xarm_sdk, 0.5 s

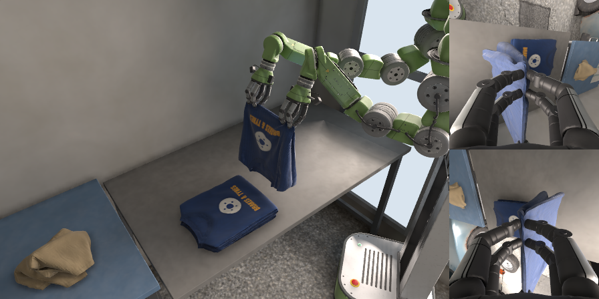R 709 62 391, 23 38 -90, -48 -76 -44, 2, tips 19 -10 146, 18 7 144, -18 8 144, -18 -10 145. L 535 172 391, 24 38 -90, 48 76 44, 1, tips 18 10 145, 18 -7 144, -18 -8 144, -18 9 145. Base. Camera 304 1253 1106, 34 -72 -60, -92 -38 -6
right.set_servo_cartesian([709.0, 62.0, 391.3, -153.7, 0.2, -32.1])
right.set_gripper_position(11)
right.move_thumb(18.6, -10.4, 145.6)
right.move_index(18.4, 7.2, 143.7)
right.move_middle(-18.4, 7.7, 144.2)
right.move_ring(-18.4, -10.0, 145.5)
left.set_servo_cartesian([534.6, 172.2, 391.4, 153.7, 0.0, 147.8])
left.set_gripper_position(5)
left.move_thumb(18.1, 9.7, 145.3)
left.move_index(18.4, -7.0, 144.4)
left.move_middle(-18.4, -8.0, 144.0)
left.move_ring(-18.4, 9.2, 144.7)
base.move(0.0, 0.0, 0.0)

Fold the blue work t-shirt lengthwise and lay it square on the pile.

right.set_servo_cartesian([711.4, 112.2, 410.9, -151.3, -0.1, -32.1])
right.set_gripper_position(0)
right.move_thumb(18.6, 7.0, 136.2)
right.move_index(18.4, -14.9, 131.2)
right.move_middle(-18.4, -15.4, 131.3)
right.move_ring(-18.4, 16.3, 130.9)
left.set_servo_cartesian([536.6, 222.4, 411.2, 151.2, -0.2, 148.2])
left.set_gripper_position(0)
left.move_thumb(18.2, -7.6, 136.2)
left.move_index(18.4, 16.4, 131.4)
left.move_middle(-18.4, 15.2, 131.2)
left.move_ring(-18.4, -15.3, 131.2)
base.move(0.1, 0.0, 0.0)
